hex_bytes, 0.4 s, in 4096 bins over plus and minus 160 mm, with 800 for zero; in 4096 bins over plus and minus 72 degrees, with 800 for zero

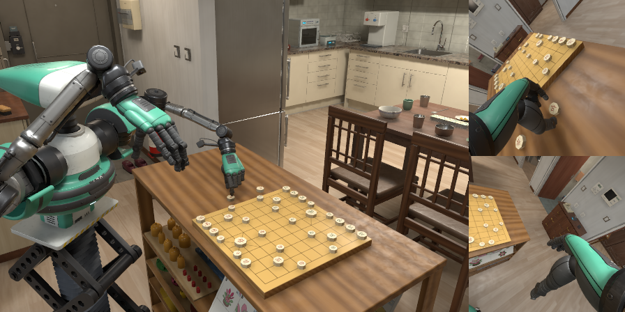R -164 323 740, 0 100 0, 93 0 -37, 96, tips 15 -12 123, 21 106 124, 4 106 125, -13 107 122, -28 104 102. L -30 707 1306, 1 100 -1, -30 1 95, 26, tips 15 -18 124, 15 -75 125, 7 -44 74, -10 -40 66, -22 -39 60. Base. Camera 751, -1 40 92, 100 2 0

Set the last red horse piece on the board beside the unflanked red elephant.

8008008008008008000008008008008008008008008008008008008008008008007F77E78E7800800800B9D800800800800800800800800800800800800800800800800800800
